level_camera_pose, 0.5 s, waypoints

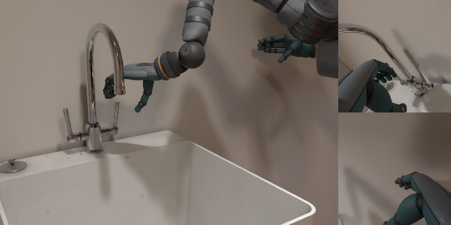R 351 144 1274, -91 31 -28, -40 -42 82, 96, tips 15 -12 123, 21 106 124, 4 106 125, -13 107 122, -28 104 102. L -113 233 930, -41 89 18, 86 45 -25, 62, tips 14 -8 124, 21 -86 126, 4 -86 125, -12 -87 122, -28 -88 110. Camera 1255, 0 28 96, 100 0 0
R588536569409531472460458582096t500500500i500500500m500500500r500500500l500500500 L472558483459589518586545475062t500500500i500500500m500500500r500500500l500500500

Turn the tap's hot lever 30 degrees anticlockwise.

L466560482455587520586548482063t500501500
